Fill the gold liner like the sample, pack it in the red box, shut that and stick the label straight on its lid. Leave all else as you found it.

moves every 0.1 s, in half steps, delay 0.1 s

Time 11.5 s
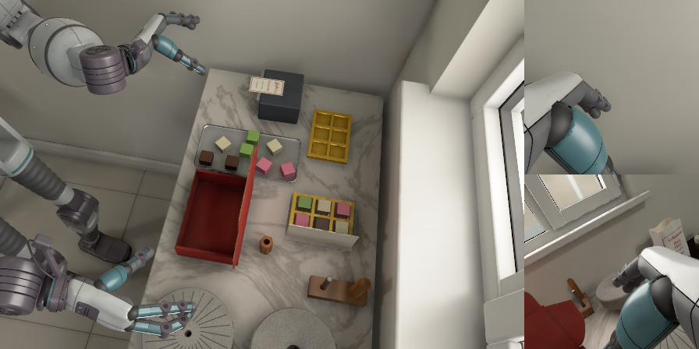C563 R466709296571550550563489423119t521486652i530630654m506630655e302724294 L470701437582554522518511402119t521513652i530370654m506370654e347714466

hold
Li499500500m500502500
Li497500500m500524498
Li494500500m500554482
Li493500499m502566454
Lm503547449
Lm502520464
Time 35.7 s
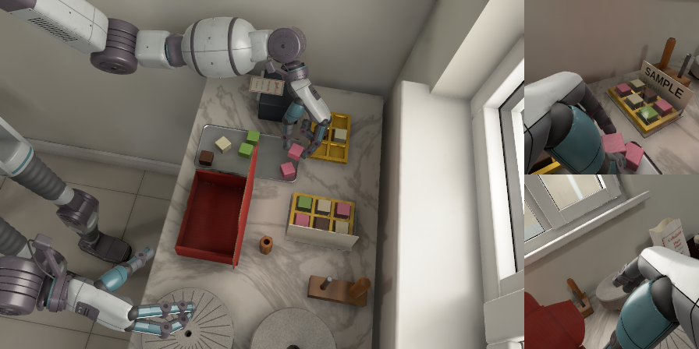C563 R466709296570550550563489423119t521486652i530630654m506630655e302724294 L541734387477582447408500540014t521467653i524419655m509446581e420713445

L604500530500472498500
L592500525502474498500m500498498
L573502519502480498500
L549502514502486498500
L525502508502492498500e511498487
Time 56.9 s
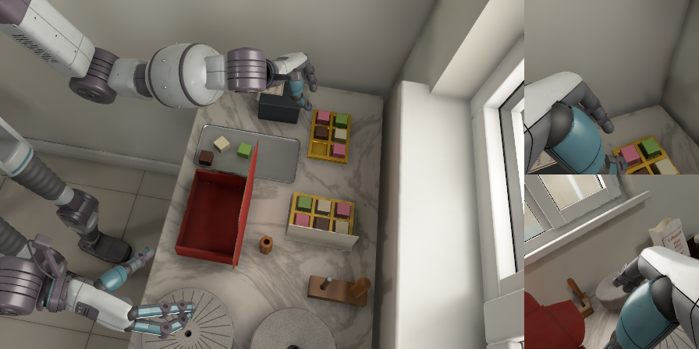C563 R466709296571550550563489423119t521486652i530630654m506630655e302724294 L538714414550586487470503405022t522471653i522412655m509446591e406723430

L416444472505522514500e480502525
L410450471505522514500e478502526
L404470469507524515500
L402490469507526515500
L402512469507526515500
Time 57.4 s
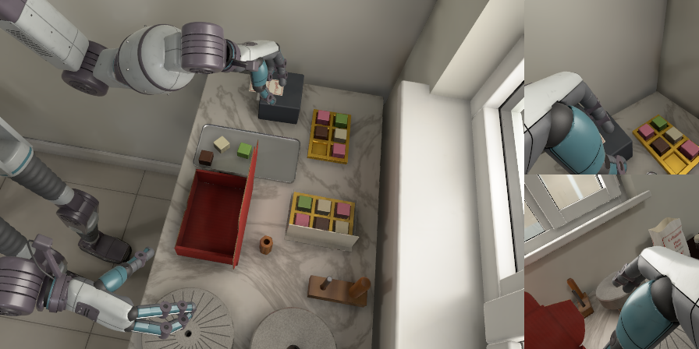C563 R466709296570550550563489423119t521486652i530630654m506630655e302724294 L514704406537592483451504413022t522471653i522412655m509446592e398724436

L404532471507524515500e433504533
L410550471507522515500e427504535
L416562472505520514500e421502532
L424572474505520512500e418498530
L431576479503518510500e418494530
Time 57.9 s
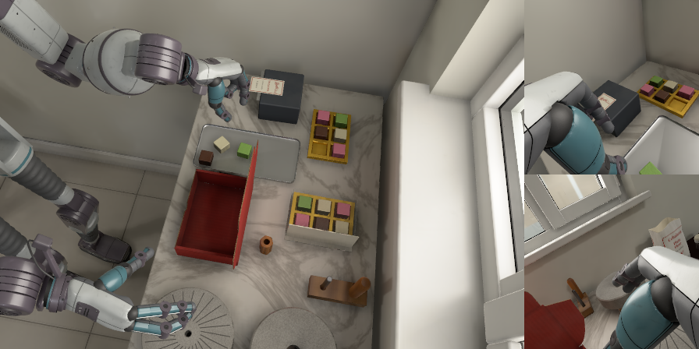C563 R466709295571550550563489423119t521486652i530630654m506630655e302724294 L491717399523596483435502424022t522471653i522412655m509446592e379724445

L441572482503514510500e428494527
L451560484501512508500e444492522
L467540490502508504500
L478528494502506504500
L490512497
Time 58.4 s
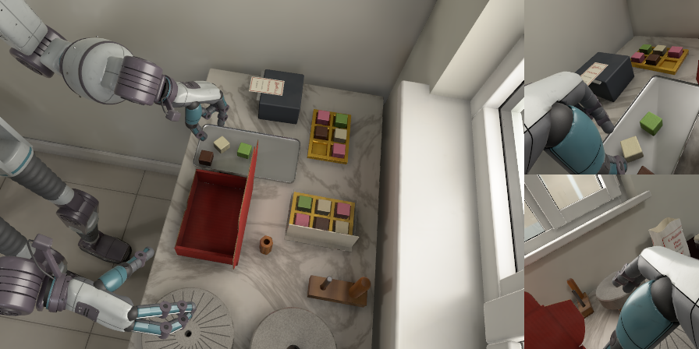C563 R466709296570550550563489423119t521486652i530630654m506630655e302724294 L479731396516597484428500430022t522471653i522412655m509446592e366723450

hold
hold
hold
L508506499t500503500i500498500
L516516499500502500500
L526528498500506500500
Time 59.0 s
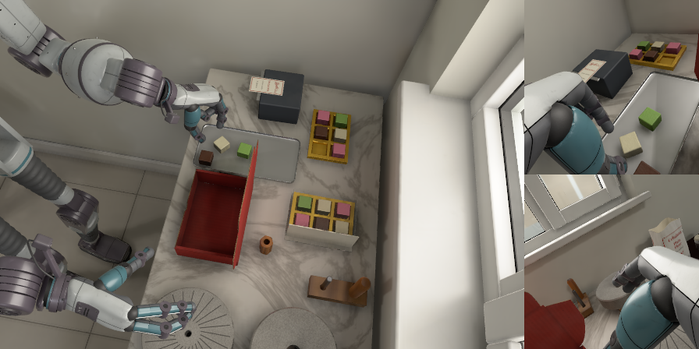C563 R466709295571550550563489423119t521486652i530630654m506630655e302724294 L480732395515597484428500431024t522473653i522411655m509446592e366723450

L532534498500508500500
L526536498
L514534499e499498508
L504530496
L502522498
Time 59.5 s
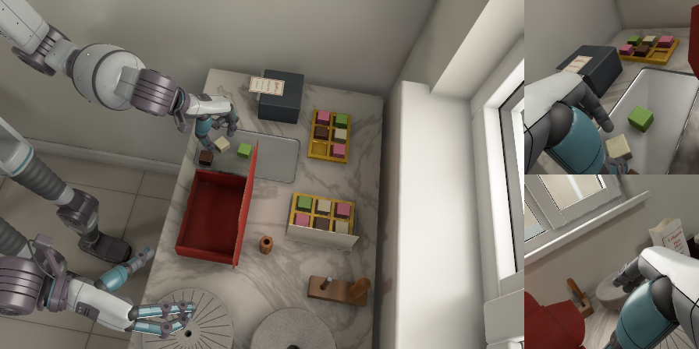C563 R466709296570550550563489423119t521486652i530630654m506630655e302724294 L486741395515598484425500434025t521474653i522410655m509446592e367722451

L500514498
hold
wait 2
Lt500496500i500503500
Lt500494500i500504500
Li500504500
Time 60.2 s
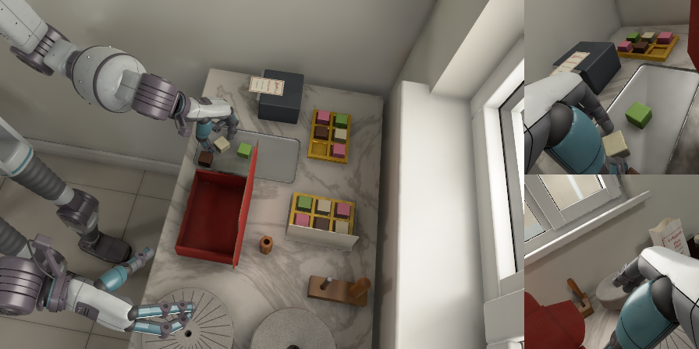C563 R466709295571550550563489423119t521486652i530630654m506630655e302724294 L486743395515597483425500434021t522471653i522413655m509446592e366722451

Lt500495500i501504500
Lt500496500i501504500
Lt500496500i501504500
Lt500501500i499500500
Lt500497499i500503499
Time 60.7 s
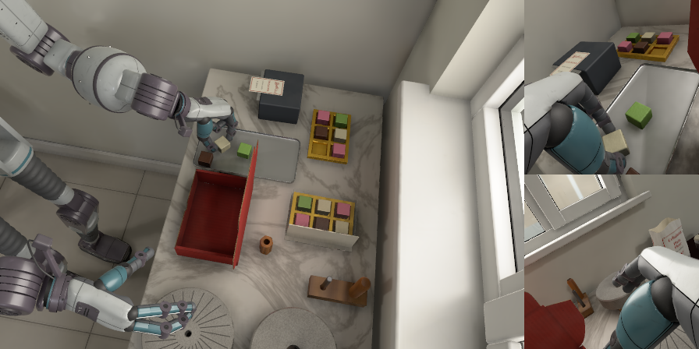C563 R466709295571550550563489423119t521486652i530630654m506630655e302724294 L486743395515597483425500434015t522467654i523416655m509446592e366722451

Lt500493498i500506498m500500497
Lt500491498i501508498m500501496
L500494500
L500484500t501492498m500500496
L502468500500502500500m500500496
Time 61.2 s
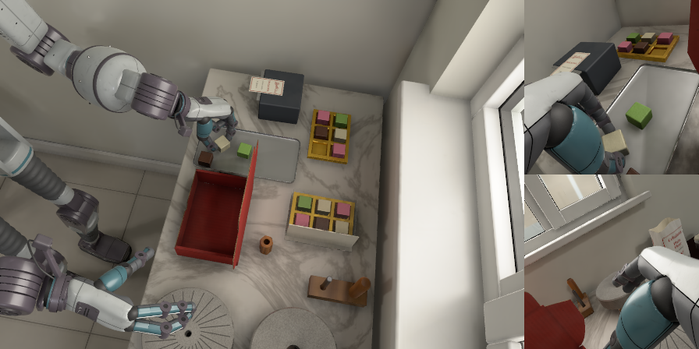C563 R466709296570550550563489423119t521486652i530630654m506630655e302724294 L486741395515597483425500433013t521465653i523417654m509447588e367723451

L506448498m500500496
L518430499500508500500i501508499m500500496e546498505
L536418499500514500500e571494513
L554414500500520500500m500500496e589488519
L564414501500524502500e599484515
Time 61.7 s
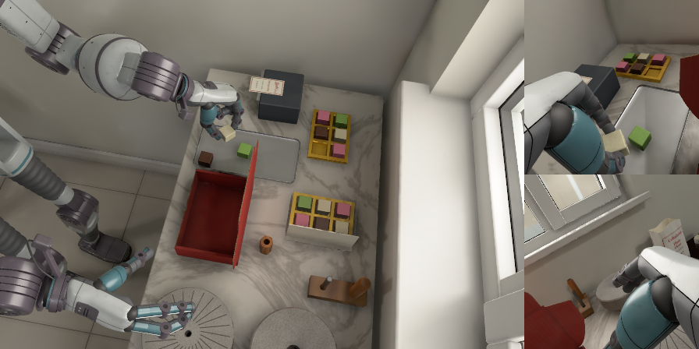C563 R465709295571550550563489423119t521486652i530630654m506630655e302724294 L492724394514597482419501441013t521465653i523417655m509446582e381722453

L572414499498530500500e603478518
L580422500498532500500i501508498m500498498e605474520
L590436499498536500500e601468521
L600450499498540500500e595462523
L606478500498542500500e580460524
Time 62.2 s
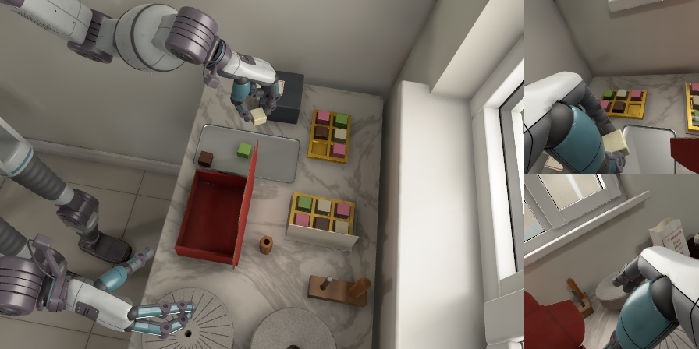C563 R466709295571550550562489423119t521486652i530630654m506630655e302724294 L513706394507598479406500467014t521465653i523417655m509444579e407714458

L606510500498542500500
L602538500498540498500
L594558499498536498500
L502500502500500500500
hold
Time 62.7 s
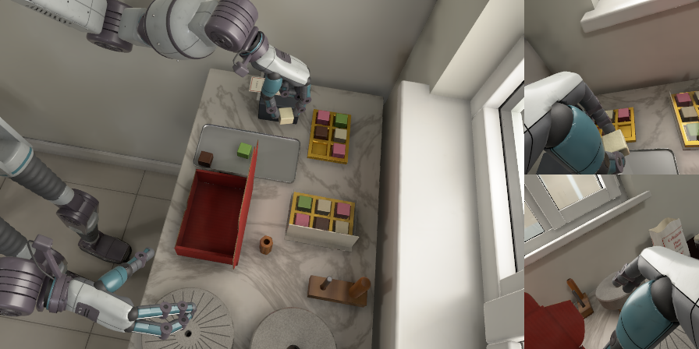C563 R465709295571550550563489423119t521486652i530630654m506630655e302724294 L524706394502598478402499483014t521465653i523417655m509444579e415710460

hold
hold
hold
Le495508488
Le489520465
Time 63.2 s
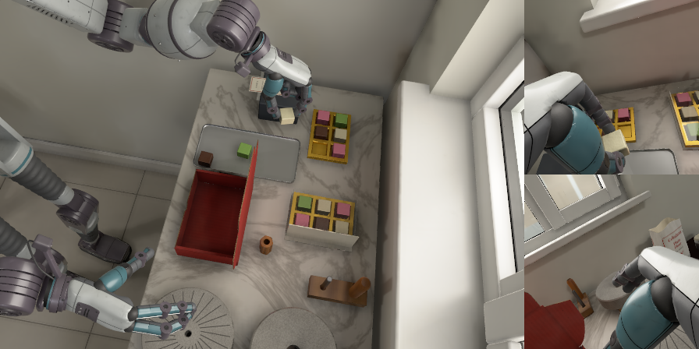C563 R466709295571550550563489423119t521486652i530630654m506630655e302724294 L525706394502598478401499483014t521465653i523417655m509444579e415710459

Le486530445
L500502498e487532437
Le487532433
Le487528433
L498500502e489522437
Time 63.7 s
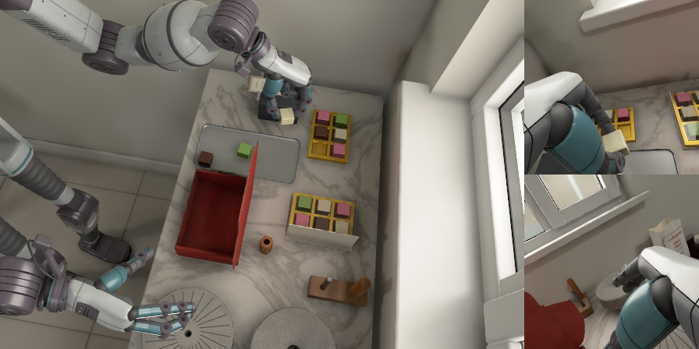C563 R466709295570550550563489423119t521486652i530630654m506630655e302724294 L525707394502597478401498483014t521465653i523417655m509444579e412718443

Le493514459
hold
hold
L502500500
hold
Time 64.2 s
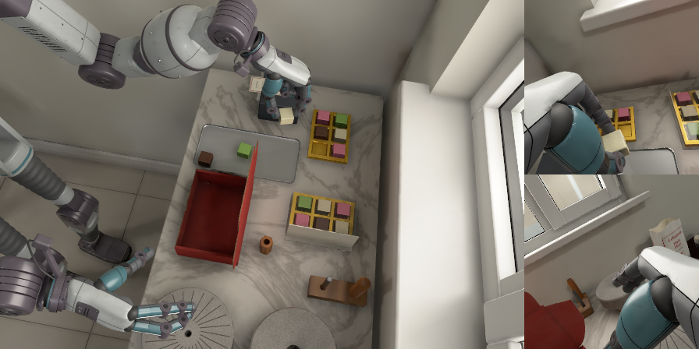C563 R466709296571550550563489423119t521486652i530630654m506630655e302724294 L525707394502598478401499483014t521465653i523417655m509444579e411719438

hold
L506506500500502500500
L514514501500506500500
L526526500500510500500
L538538499500516498500
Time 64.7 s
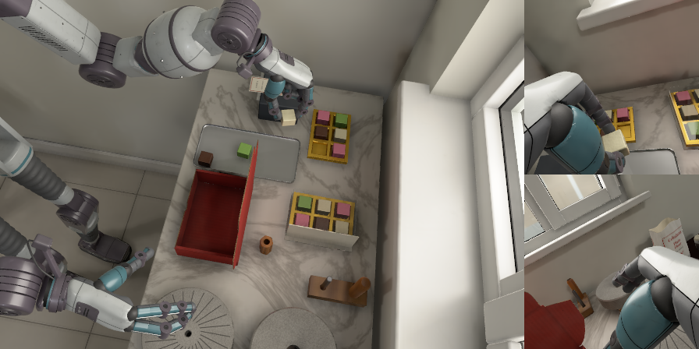C563 R466709295571550550563489423119t521486652i530630654m506630655e302724294 L528709394501598478401498487014t521465653i523417655m509444579e412719439

L554554500498520498500
L564566501498524498500
L568570501498526498500
L568570499498526498500
L560560498498524498500
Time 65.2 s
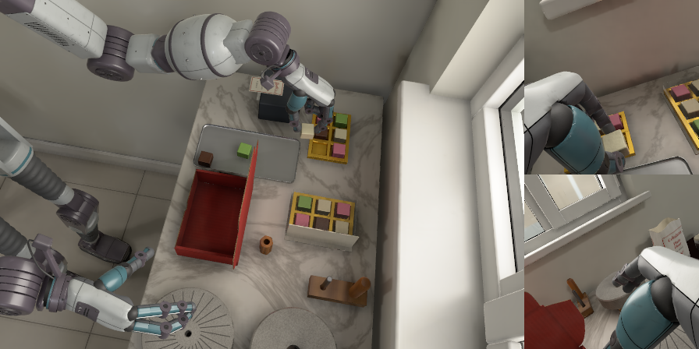C563 R466709296571550550563489423119t521486652i530630654m506630655e302724294 L543725394497598478400499508014t521465653i523417655m509444579e418715442

L548550500498518498500
L532532500498512498500
L518522499498508498500
L508508499
hold
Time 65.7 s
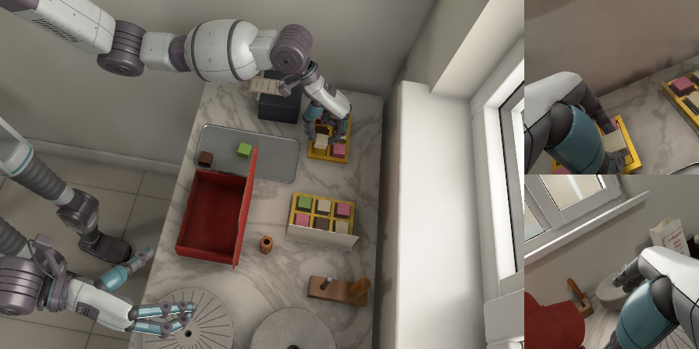C563 R466709296570550550563489423119t521486652i530630654m506630655e302724294 L551734394495597478402500519014t521465653i523417655m509444579e423713443

L500500500
hold
L500502500
L500510502
L502520506500498500500
L501530508500496500500
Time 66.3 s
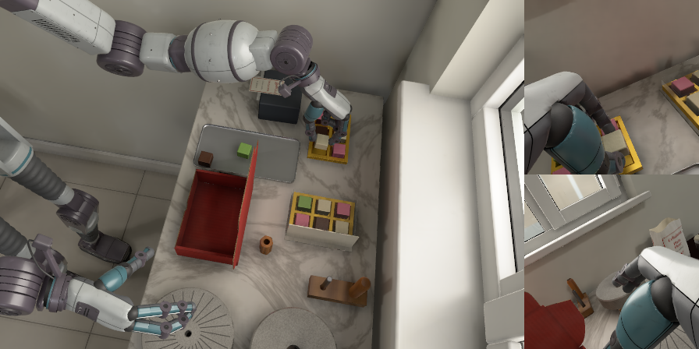C563 R466709295571550550563489423119t521486652i530630654m506630655e302724294 L551735394496597478402500518014t521465653i523417655m509444579e423713443

L502534506
L500532504
L500524502
L498512500
hold
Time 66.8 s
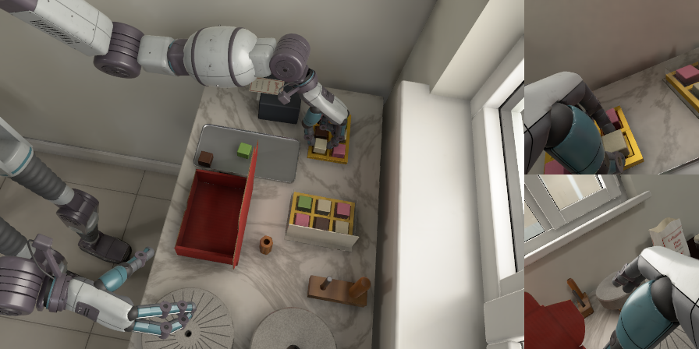C563 R466709296570550550563489423119t521486652i530630654m506630655e302724294 L551742395496597477401500517014t521465653i523417655m509444579e421714442

L500500500
hold
Lt501495499i501506498
L498500500t500498500i500502500
L496500500t500501500i500499500
L494500502
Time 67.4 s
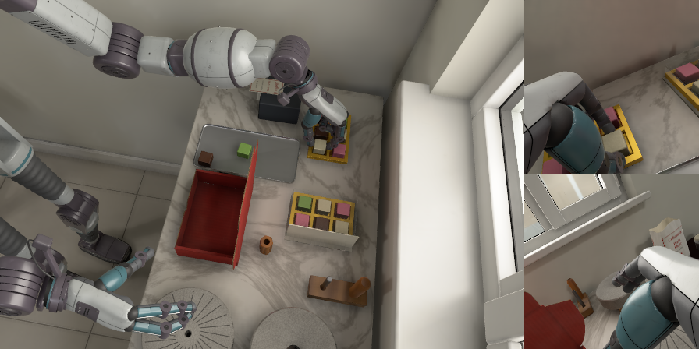C563 R466709296570550550563489423119t521486652i530630654m506630655e302724294 L551742395496597478401500517015t521466653i523417655m509444579e420714443

Lt500501500i500499500
L498494502t500501500
L498484500t500503500i500498500
L500472500t500502500i500498500
L500464498
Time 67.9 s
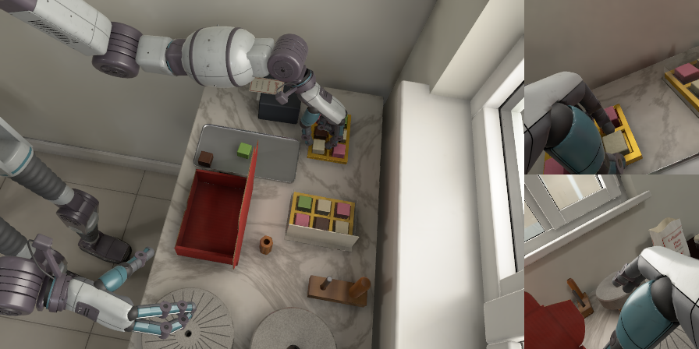C563 R466709296570550550563489423119t521486652i530630654m506630655e302724294 L550740395496597478401500517019t521468653i523414655m509444579e420714443

L500466498t500501500m500501504
L500478500t500502500m500500507
L500490500m500500507
Lm500500508
L500500500m499500507
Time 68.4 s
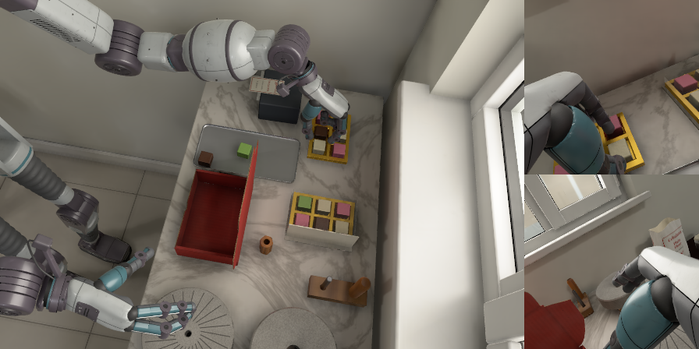C563 R466709296570550550563489423119t521486652i530630654m506630655e302724294 L550734395496597478401500517021t521470653i523413655m509445586e422713444

Lm500500503
Lt500502500i499498500m500500502
L502500502502498500500t500506500i499495500m500500502
L504500504t501509501i499492500
L506500504504496500500t500511501i499490500
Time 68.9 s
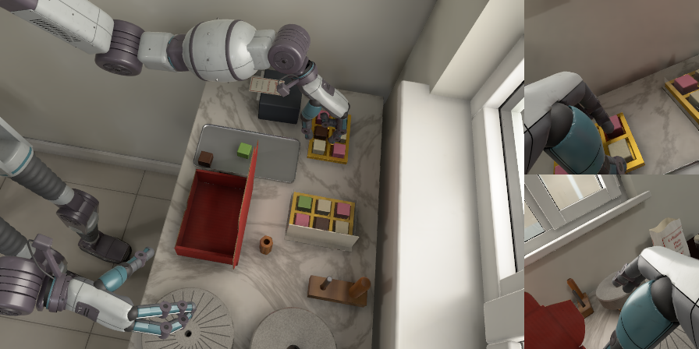C563 R466709296571550550563489423119t521486652i530630654m506630655e302724294 L551734395496598478401500516026t521474653i522410655m509445592e422713444

L506500504504496500500t500511500i499489500
L506498504504496498500t500511500i500489500
L506498504504496498500t500511500i500489500
L506500506506496500500t500511500i500489500
L507500509506496500500t500511500i500489500
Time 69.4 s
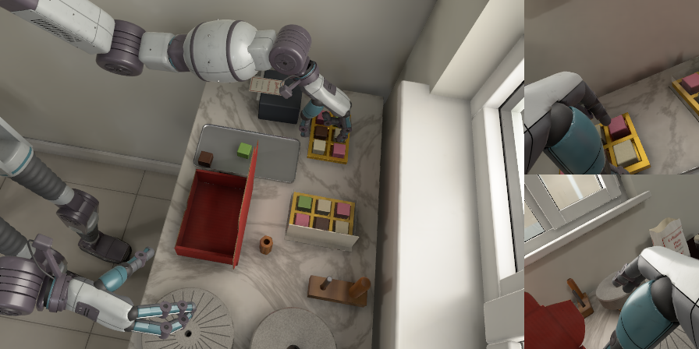C563 R466709296571550550563489423119t521486652i530630654m506630655e302724294 L552734397497598481401500513052t521491654i521392655m509445593e423713443

L509498511506494498500t500512500i500489500
L511498511508492499500t500512500i500490500
L513498511510490499500t500511499i500490499
L513500511510490499500t501509498i501491498
L513502511510492499500
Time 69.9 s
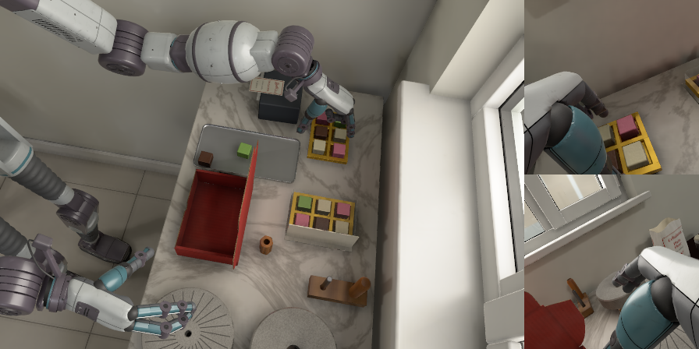C563 R466709296571550550563489423119t521486652i530630654m506630655e302724294 L555734400499599488400500506080t521510653i521374654m509445593e425712442

L511500513510492499500
L511498511510492499500
L507498509508494499500
L508500505506496500500
L506500506504496500500
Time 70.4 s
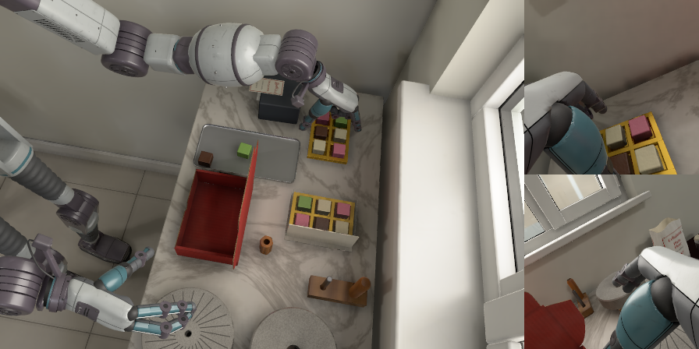C563 R466709296571550550563489423119t521486652i530630654m506630655e302724294 L558734403500600496400500500086t522514652i522370653m509445593e427711441

L506500504504496498500
L504500504504496498500
L504500504
L506500504504498500500
hold
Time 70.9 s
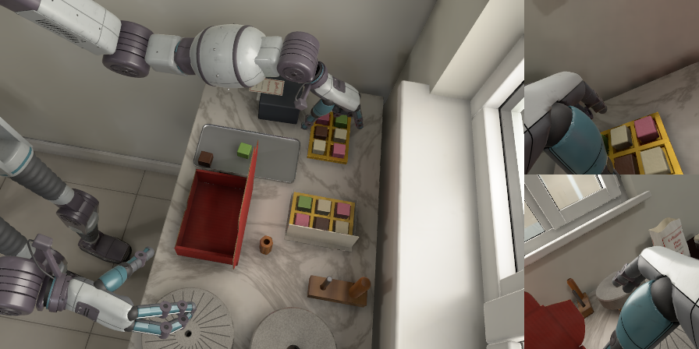C563 R466709295571550550563489423119t521486652i530630654m506630655e302724294 L559734404501600499400501497086t522514652i522370653m509445593e428711441

hold
hold
L500508500
L500520500
L500534500
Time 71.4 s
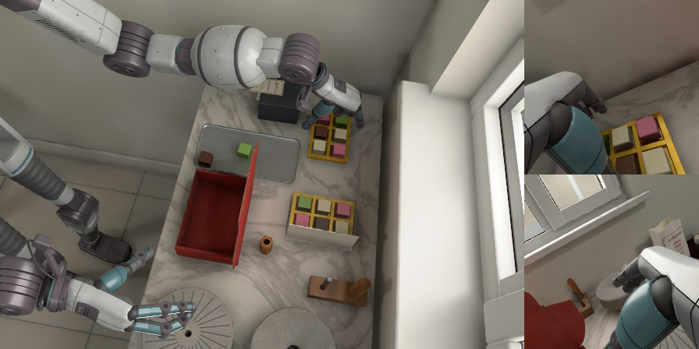C563 R466709296571550550563489423119t521486652i530630654m506630655e302724294 L559736404501600500400501496086t522514652i522370653m509445593e428711440

L500540500
L498540500
L498534500
L500526500
L500520500
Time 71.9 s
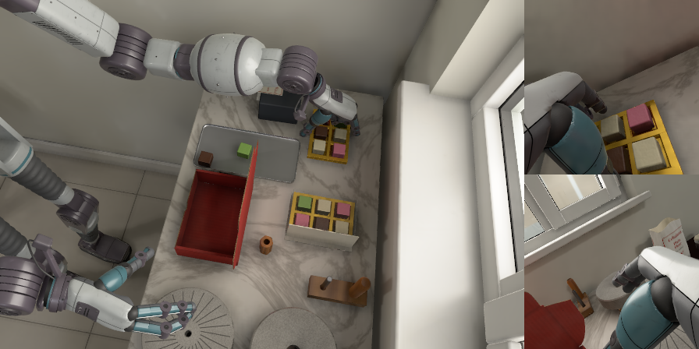C563 R466709296571550550563489423119t521486652i530630654m506630655e302724294 L559745404501600500400501496086t522514652i522370653m509445593e426712440

L500512500
hold
hold
L500500500
Lt500493502i500502501
Lt500490501i500505501
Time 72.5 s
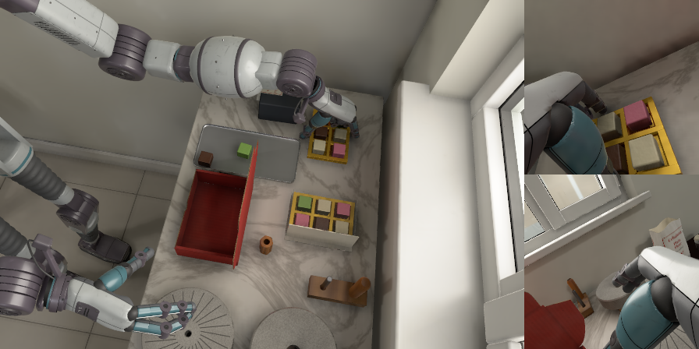C563 R466709295571550550563489423119t521486652i530630654m506630655e302724294 L559746404501600500400501496086t522514652i522370653m509445593e425713440

hold
Li499504501
Lt499498501
Lt500493502i500506501m500501498
Lt500487502i500510502m500501496
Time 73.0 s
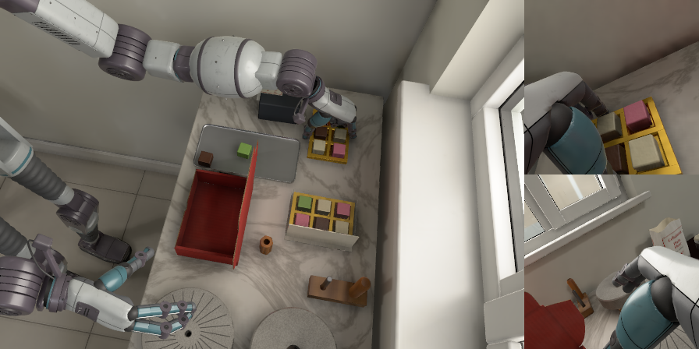C563 R466709295570550550563489423119t521486652i530630654m506630655e302724294 L559746404501600500400501496074t521506653i521378655m509445593e425713439

Lt500485502i500511502
Lm500500496
Lm500500496
Lm500500496
Lm500500496
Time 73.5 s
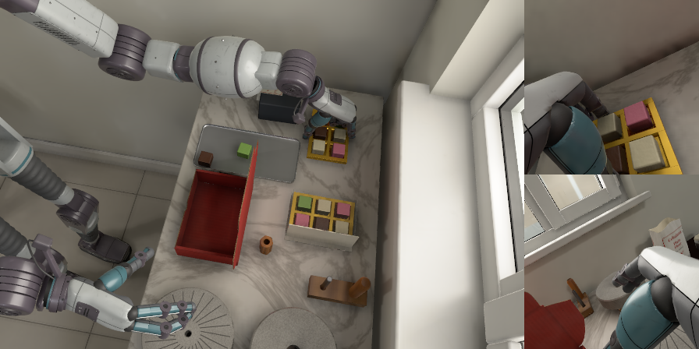C563 R466709295570550550563489423119t521486652i530630654m506630655e302724294 L559746404501600500400501496072t521506653i522380656m509446586e425713440

hold
L500500500m500500496
L500494500
L500484500
L500466500i500508502m500499498
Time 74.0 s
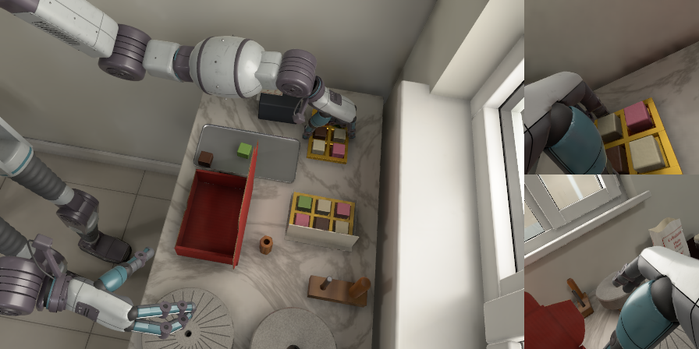C563 R466709296570550550563489423119t521486652i530630654m506630655e302724294 L559746404501600500400501496073t521506653i521381656m509446581e425713440

L502448500
L500432500
L498424500
L494414500
L484414501
